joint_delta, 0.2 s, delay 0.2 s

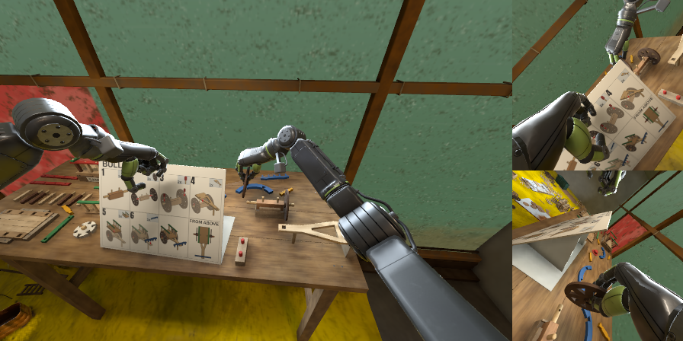R joints 73 -2 -44 44 76 -70 -59, 627 86 174, 20 17 -96, 5 98 19, 0, tips 16 39 124, 25 54 125, 6 55 125, -10 43 56, -22 42 51. L joints 83 74 -58 114 85 -78 21, 454 308 274, 1 0 -100, -94 34 -1, 21, tips 16 -22 106, 17 -72 108, 6 -43 74, -10 -40 66, -21 -39 59. Torso joints 394. Base. Camera 109 9 580, 81 7 -58, 8 -100 0

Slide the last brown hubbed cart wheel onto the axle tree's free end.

R485519294583489613556499t505525489i496486494m499489494r500500500l501499501 L500500500500500501500501t501501501m500499499r500500500l500500500 B500500500
